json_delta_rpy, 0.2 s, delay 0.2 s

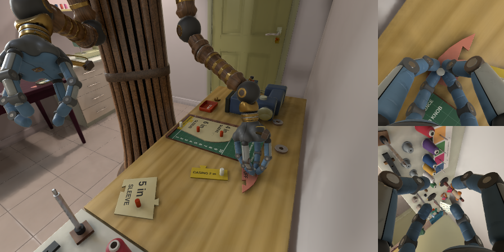R 642 -187 375, 74 7 -67, 67 -18 72, 60, tips 0 -40 179, 39 0 179, 0 39 179, -39 0 179. L 629 366 31, 47 -6 -88, 54 -77 33, 12, tips 0 16 178, 16 0 179, 0 -16 178, -15 1 179. Base. Camera 1058 36 557, -82 18 -55, 24 97 -5

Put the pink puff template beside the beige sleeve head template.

{"right": {"grip": 0.31}, "left": {"position": {"x": -0.3, "y": 0.1, "z": 5.5}, "grip": 0.00}}
